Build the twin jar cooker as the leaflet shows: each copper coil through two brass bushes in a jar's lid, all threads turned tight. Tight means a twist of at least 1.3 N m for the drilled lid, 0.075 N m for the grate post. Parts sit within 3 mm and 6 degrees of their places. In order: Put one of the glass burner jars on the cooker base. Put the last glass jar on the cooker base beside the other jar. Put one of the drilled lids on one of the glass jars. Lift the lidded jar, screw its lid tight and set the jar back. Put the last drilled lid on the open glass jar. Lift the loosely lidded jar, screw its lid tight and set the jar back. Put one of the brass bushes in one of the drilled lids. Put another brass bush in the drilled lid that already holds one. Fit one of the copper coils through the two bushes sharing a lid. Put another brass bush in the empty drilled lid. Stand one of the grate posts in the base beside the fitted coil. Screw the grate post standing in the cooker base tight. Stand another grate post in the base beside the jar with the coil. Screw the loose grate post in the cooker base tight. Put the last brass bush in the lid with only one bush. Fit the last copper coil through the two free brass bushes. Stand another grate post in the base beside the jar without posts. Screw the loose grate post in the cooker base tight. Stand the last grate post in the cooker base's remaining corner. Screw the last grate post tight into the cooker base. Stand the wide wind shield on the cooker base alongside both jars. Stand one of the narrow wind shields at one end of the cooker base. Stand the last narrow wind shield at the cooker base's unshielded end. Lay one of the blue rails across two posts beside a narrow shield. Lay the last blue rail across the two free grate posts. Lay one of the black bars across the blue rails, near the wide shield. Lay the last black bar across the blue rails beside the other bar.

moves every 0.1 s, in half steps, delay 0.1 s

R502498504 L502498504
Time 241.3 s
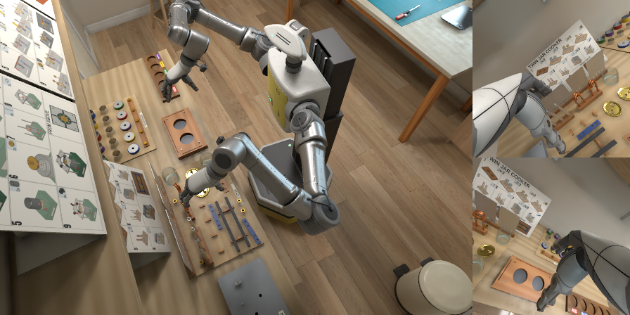C558 R423728470500600500405500470104t509490633i525612635m507613635r489613631e429692562 L450731359500600500595500530104t509510633i525388635m506387635r489387631e542728334

R502494504 L501494503
R501484503e498488499 L501482503e496488499
R501468503e498472499 L503468502e496472499
R502454504e498458499 L503452502e496460499
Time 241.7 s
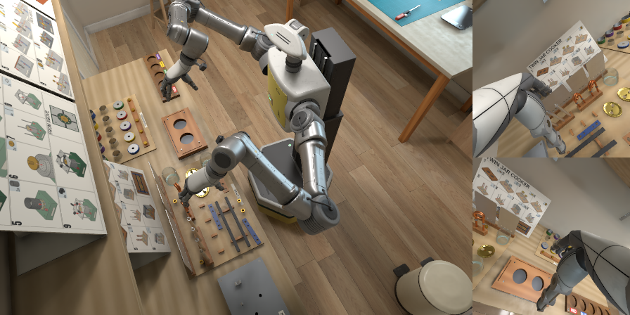C558 R423725470500600500405500470104t509490633i525612635m507613635r489613631e429689562 L450727359500600500595500530104t509510633i525388635m506387635r489387631e542725334

R505444503e499454497 L502444504e490454500
R503444502e499454497 L502444504e490454500
R501452503e499456497 L502450504e493456500
R501454503e498458499 L501452503e496458499
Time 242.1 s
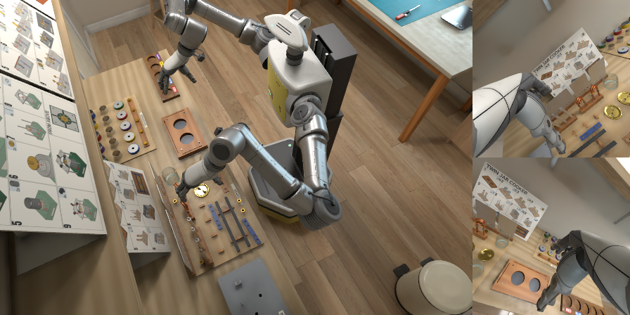C558 R423714470500600500405500470104t509490633i525612635m507613635r489613631e429679561 L450717359500600500595500530104t509510633i525388635m506387635r489387631e542715335

R501456503e498458499 L501454503e496458499
R502454504e498458499 L503454502e496458499
R502454504e498458499 L503454502e496458499
R502456504e498458499 L502454504e496458499
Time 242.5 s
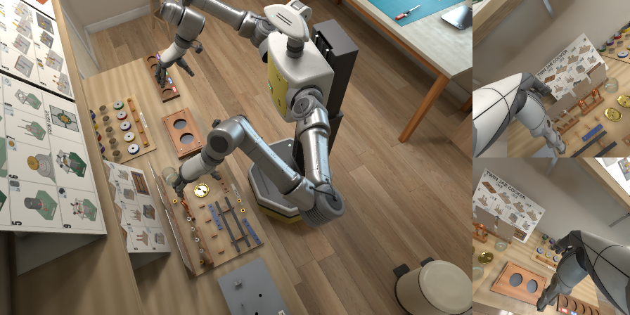C558 R423705470500600500405500470104t509490633i525612635m507613635r489613631e429670562 L450708359500600500595500530104t509510633i525388635m506387635r489387631e542706335

R501456503e498458499 L502456504e496458499
R501462503e496462499 L502462504e498460499
R502476504e496474499 L501474503e500472500
hold
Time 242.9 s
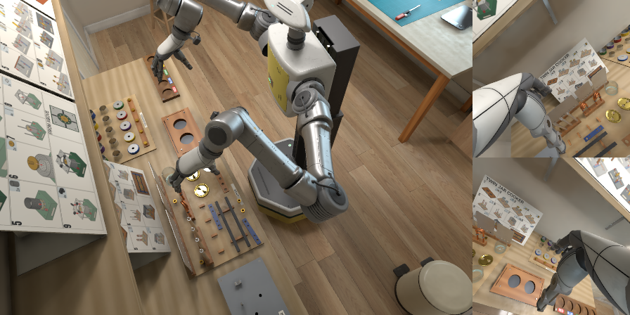C558 R423698470500600500405500470104t509490633i525612635m507613635r489613631e429662562 L450700359500600500595500530104t509510633i525388635m506387635r489387631e542698334

hold
hold
L503496502
hold
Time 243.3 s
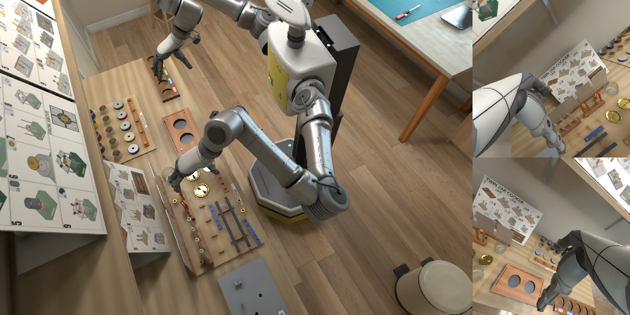C558 R423698470500600500405500470104t509490633i525612635m507613635r489613631e429662562 L450700359500600500595500530104t509510633i525388635m506387635r489387631e542698334

L502488504
L502470504
R501498503 L502446504
L502420504e466464508
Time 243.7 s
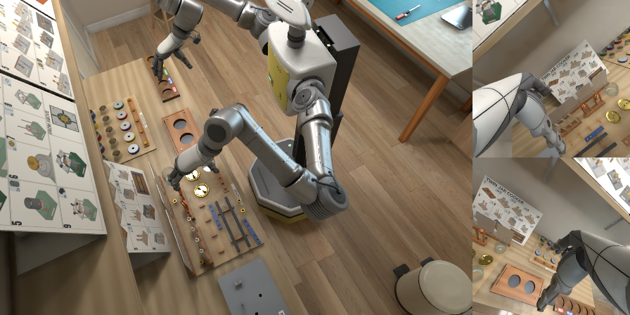C558 R423698470500600500405500470104t509490633i525612635m507613635r489613631e429662562 L450695359500600500595500530104t509510633i525388635m506387635r489387631e540696335

L502410489500496500500e473450511
L507422458500488500500e496450509
L522446440499480502500e526454508
L553474447499476502500e563468504
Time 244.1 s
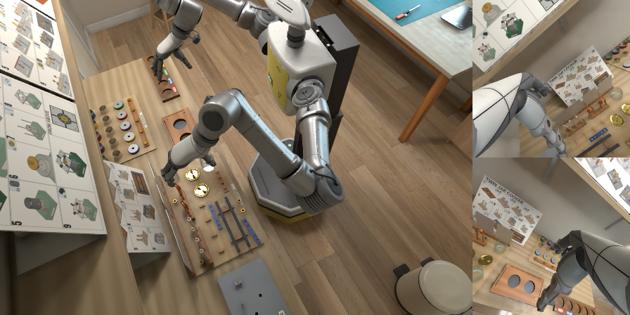C558 R423698470500600500405500470104t509490633i525612635m507613635r489613631e429661562 L451680352501600501593499537104t509510633i525388635m506387635r489387631e540685337

L581492473499478502500e590474506
L596498508497482501500e606468515
L604498532498484499500
L603502544500486500500
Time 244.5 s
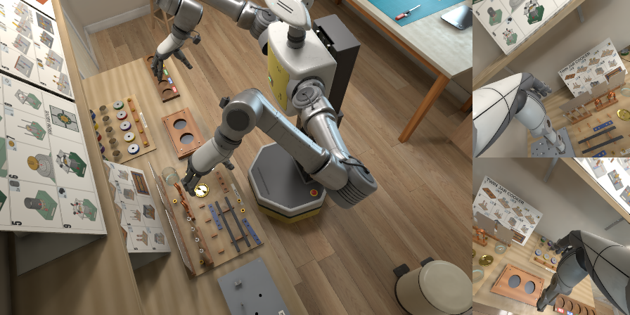C558 R423698470500600500405500470104t509490633i525612635m507613635r489613631e429662562 L469680350500600500587500550104t509510633i525388635m506387635r489387631e563678340

L589520539500490500500
L560550526500494500500
L531568514
L511564505
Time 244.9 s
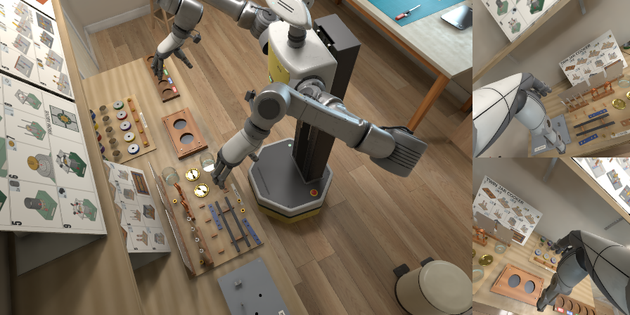C558 R423698470500600500405500470104t509490633i525612635m507613635r489613631e429662562 L483688356500600499584501554104t509510633i525388635m506387635r489387631e588666355

L502544501
hold
L502504504
hold
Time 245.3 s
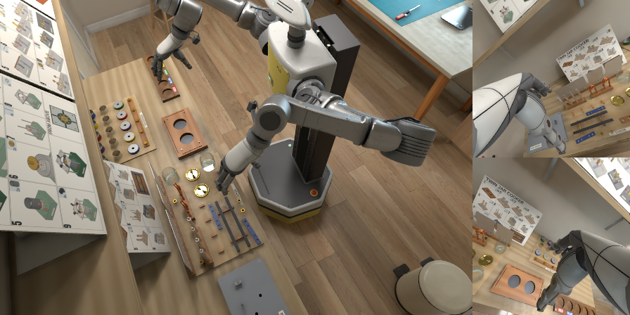C558 R423698470500600500405500470104t509490633i525612635m507613635r489613631e429662562 L482694355500600500584500554104t509510633i525388635m506387635r489387631e591664357

hold
hold
hold
L502496504
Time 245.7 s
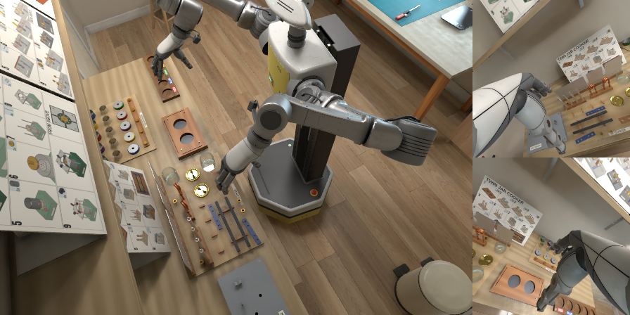C558 R423698470500600500405500470104t509490633i525612635m507613635r489613631e429662562 L483694356500600500584500554104t509510633i525388635m506387635r489387631e591664357

hold
hold
hold
hold
hold
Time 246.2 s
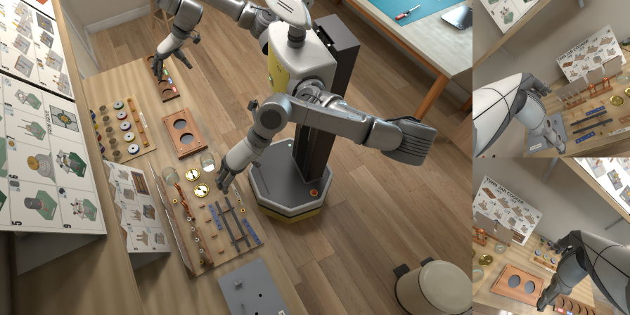C558 R423698470500600500405500470104t509490633i525612635m507613635r489613631e429662562 L483694356500600500584500554104t509510633i525388635m506387635r489387631e591664357

R503498502498500499500
R507500500495502497500
R514502500491504492500e499502504
R521506497487508487500e502500508
R528506495482512480500e502502511
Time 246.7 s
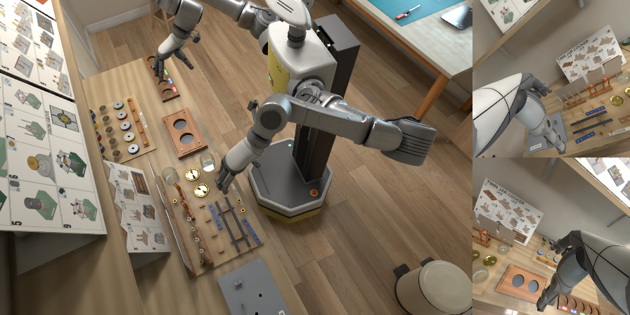C558 R425698469505600495404504473104t509490633i525612635m507613635r489613631e429662563 L483694356500600500584500554104t509510633i525388635m506387635r489387631e591664357

R536506493476516474500e501506516
R544502492472520466500e503508521
R550500491469524460500e503508524
R556496490467530453500e504510527
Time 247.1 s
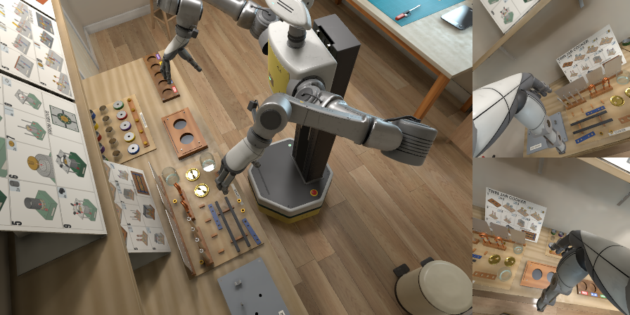C558 R434699466525594475404521484104t509490633i525612635m507613635r489613631e430663567 L483694356500600500584500554104t509510633i525388635m506387635r489387631e591664357

R561490489465536445500e504510529
R564482488464542436500e508510534
R566472489465548427500e508512534
R563462490468554420500e508514537
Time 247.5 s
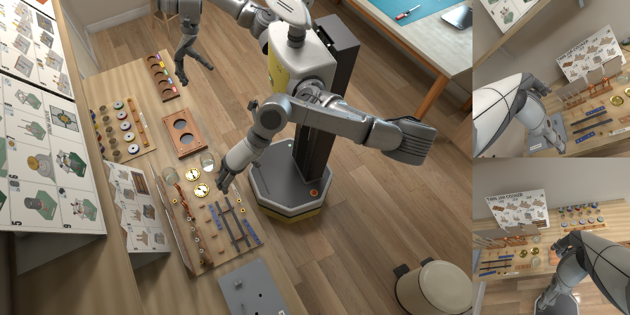C558 R446696462545572448415553499104t509490633i525612635m507613635r489613631e431664571 L483694356500600500584500554104t509510633i525388635m506387635r489387631e591664357

R557452491470560409500e511514541
R550440491473564401500e512514542
R538430494477568392500e516514545
R524424497481570383500e516516547
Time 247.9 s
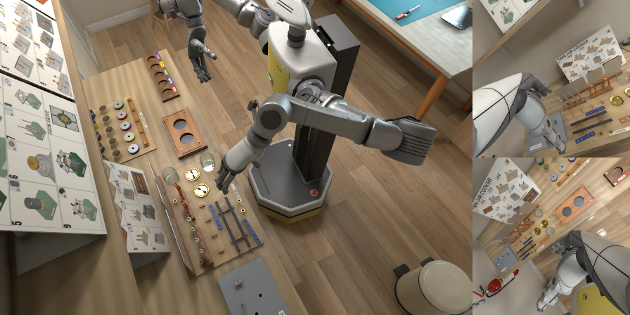C558 R458682457543520412477597511104t509490633i525612635m506613635r489613631e434666581 L483694356500600500584500554104t509510633i525388635m506387635r489387631e591664357

R509420501485572373500e518518548
R494418505488572366500e521518548
R476422510492572359500
R458428515492570352500
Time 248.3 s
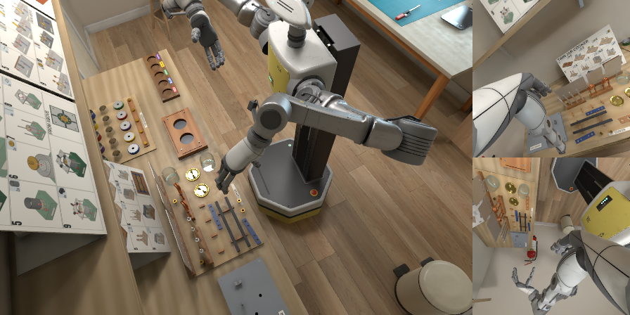C558 R456667457503494400556583496104t509490633i525612635m506613635r489613631e438667589 L483694356500600500584500554104t509510633i525388635m506387635r489387631e591664357

R439434519491568343500
R418444524486568336500
R398458529482568335500
R384480532477566346500
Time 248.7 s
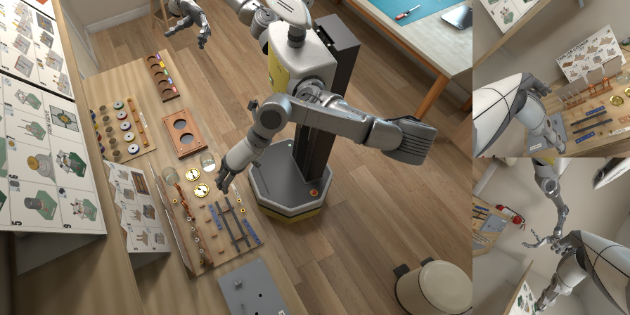C558 R437654461453521414582475449104t509490633i525612635m506613635r489613631e445671600 L483694356500600500584500554104t509510633i525388635m506387635r489387631e591664357

R380506534477566368500e504534522
R383532536482564391500e495538514
R395556540492562409500e488540507
R409578544500560422500e484540501
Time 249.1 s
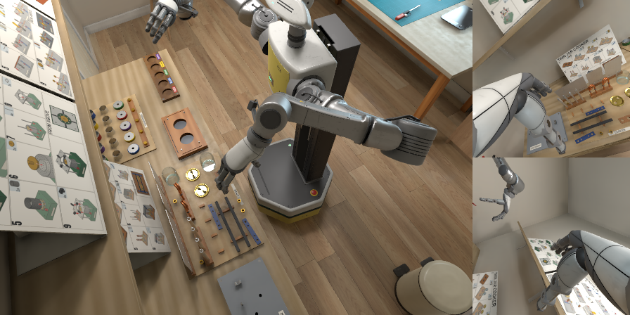C558 R416659468450551430518427434104t509490633i525612635m506613635r489613631e446675603 L483694356500600500584500554104t509510633i525388635m506387635r489387631e591664357

R426592548509556434500e484538499
R446602555515552442500e485536497
R465606558522546447500e486532495
R481606560525540449500e487532498
